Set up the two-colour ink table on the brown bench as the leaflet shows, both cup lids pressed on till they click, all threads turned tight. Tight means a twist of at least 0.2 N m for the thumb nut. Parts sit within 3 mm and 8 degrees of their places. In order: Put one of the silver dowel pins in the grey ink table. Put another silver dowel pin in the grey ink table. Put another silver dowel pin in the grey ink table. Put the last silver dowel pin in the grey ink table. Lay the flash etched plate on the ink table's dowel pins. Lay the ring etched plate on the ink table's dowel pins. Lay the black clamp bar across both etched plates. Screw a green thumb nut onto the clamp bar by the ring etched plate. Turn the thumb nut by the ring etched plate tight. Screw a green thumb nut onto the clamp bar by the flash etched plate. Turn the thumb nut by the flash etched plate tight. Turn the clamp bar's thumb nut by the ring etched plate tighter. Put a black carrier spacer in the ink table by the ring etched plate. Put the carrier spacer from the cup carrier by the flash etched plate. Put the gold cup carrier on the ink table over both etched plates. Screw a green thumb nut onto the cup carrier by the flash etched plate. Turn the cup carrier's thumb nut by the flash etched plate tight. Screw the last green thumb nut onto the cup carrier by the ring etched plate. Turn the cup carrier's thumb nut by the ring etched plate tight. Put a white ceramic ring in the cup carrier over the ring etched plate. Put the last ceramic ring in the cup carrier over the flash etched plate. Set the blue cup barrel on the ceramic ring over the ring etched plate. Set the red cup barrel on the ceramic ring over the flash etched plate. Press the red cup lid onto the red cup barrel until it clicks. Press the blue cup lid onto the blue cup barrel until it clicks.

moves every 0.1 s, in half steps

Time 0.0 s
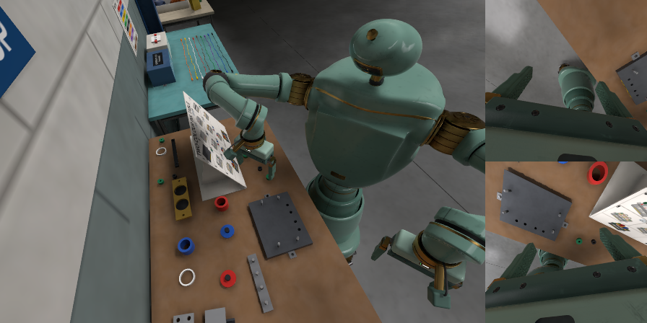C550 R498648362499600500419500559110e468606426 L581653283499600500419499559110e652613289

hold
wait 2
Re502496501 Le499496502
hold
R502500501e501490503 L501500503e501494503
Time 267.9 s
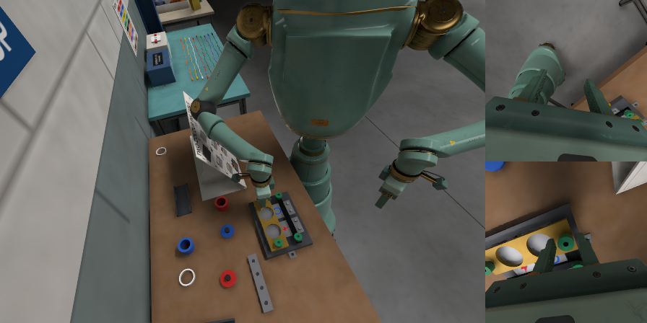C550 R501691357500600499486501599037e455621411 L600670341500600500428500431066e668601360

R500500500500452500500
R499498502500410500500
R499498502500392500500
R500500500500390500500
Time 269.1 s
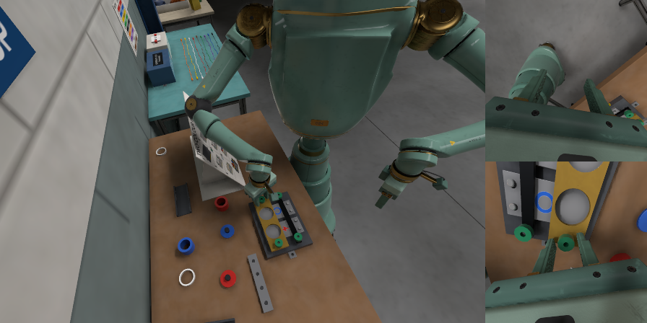C550 R501691357500600499432499427037e453615407 L600670341500600500428500431066e668601360

R500498500500388500500
R500498500499388502500
R502500501499390502500
R500500500500388500500
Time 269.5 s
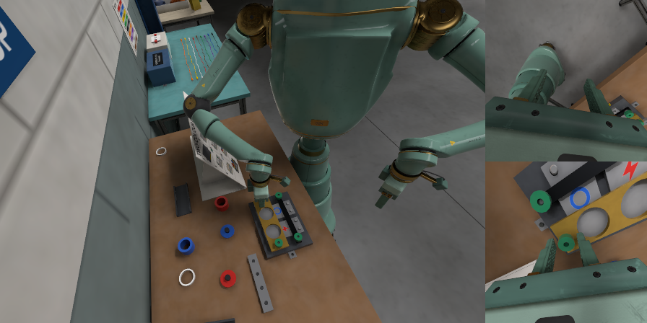C550 R501691357500600499510499401037e452613406 L600670341500600500428500431066e668601360

R500500500500390500500
R500500500500392500500
R500498500500390500500
R500498500500388500500
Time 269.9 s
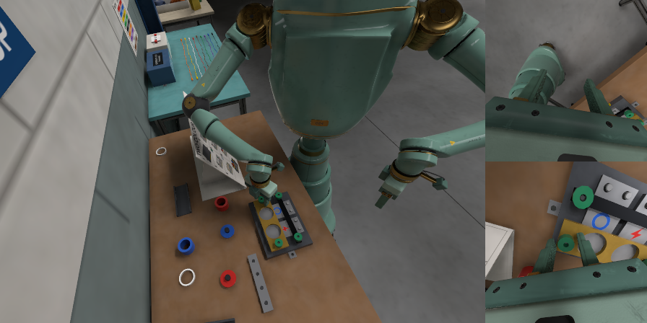C550 R501691356500600499581499441037e452612404 L600670341500600500428500431066e668601360

R499500502500388500500
R501500503500390500500
R500498500500388500500
R500498500500388500500
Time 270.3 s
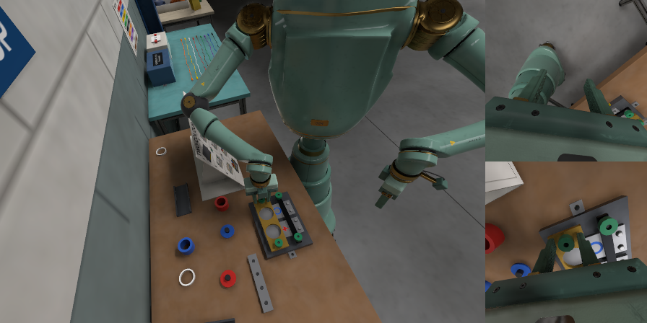C550 R501691357500600499597501523037e452610403 L600670341500600500428500431066e668601360

R500500500500392500500
R500500500500398500500
R500498500500434500500
hold
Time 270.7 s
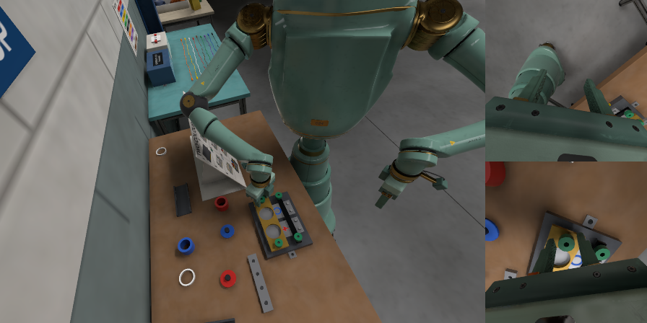C550 R501691356499600499561501580037e452609402 L600670341500600500428500431066e668601360

R501500503
hold
hold
hold
R500500500500500500463
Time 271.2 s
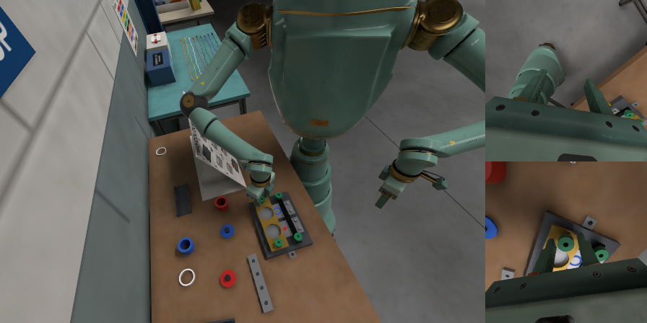C550 R501691357500600499560501580037e452609402 L600670341500600500428500431066e668601360

hold
hold
hold
R500498500500524500500
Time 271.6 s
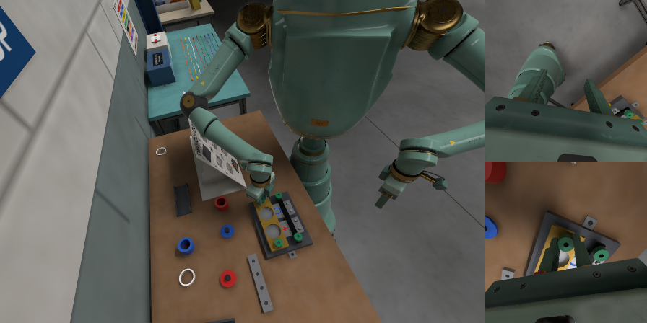C550 R501691357500600499562501579024e452609402 L600670341500600500428500431066e668601360

R500498500500570500500
R500498500498602499500
R500498500498610499500
R500498500500610500500
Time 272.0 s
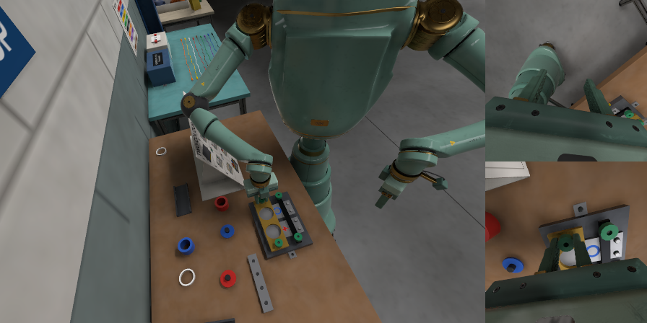C550 R501691357500600499599500516024e452610403 L600670341500600500428500431066e668601360

R500498500500610500500
R500498500500612500500
R500498500500612500500
R500498500500610500500
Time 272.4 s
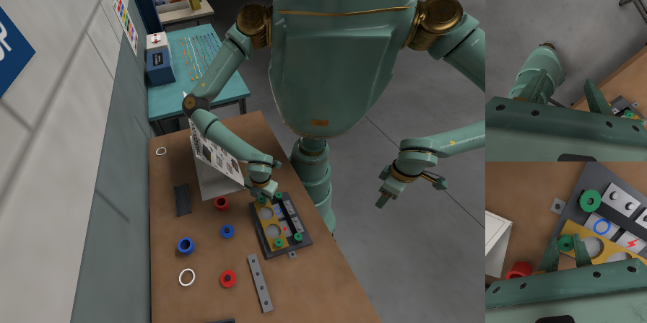C550 R501691357500600499583500445024e452612404 L600670341500600500428500431066e668601360

R500498500500610500500
R500498500500612500500
R500498500500610500500
R500498500500612500500
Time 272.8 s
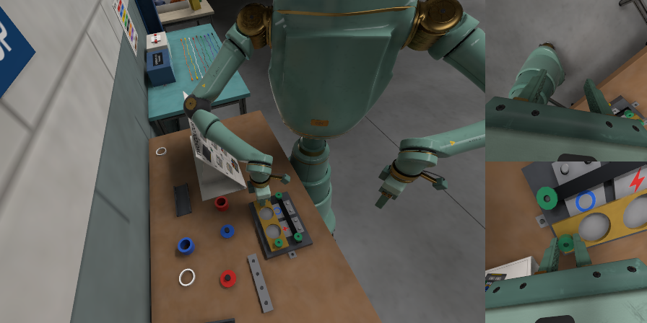C550 R501691357500600499504499400024e452614406 L600670341500600500428500431066e668601360

R500498500500612500500
R500500500500610500500
R500500500500612500500
R500500500500612500500
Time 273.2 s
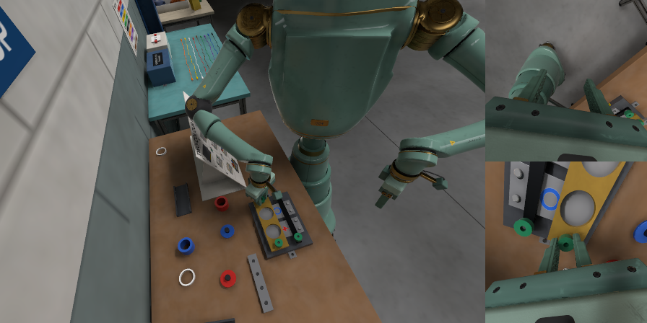C550 R501691357500600499428499431024e453615407 L600670341500600500428500431066e668601360

R500500500500610500500
R500500500500612500500
R500500500500612500500
R500500500500610500500
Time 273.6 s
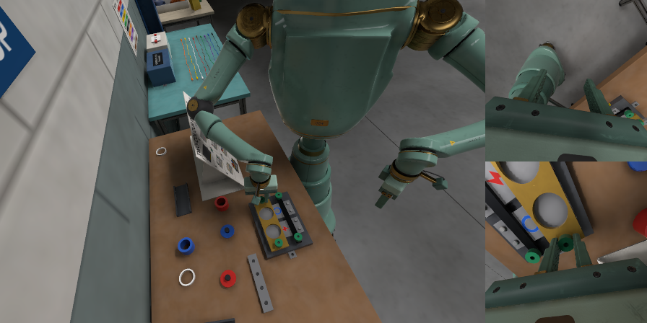C550 R501691357500600499400500508024e454617408 L600670341500600500428500431066e668601360

R500500500500610500500
R500500500500612500500
R500500500500612500500
R500500500500612500500
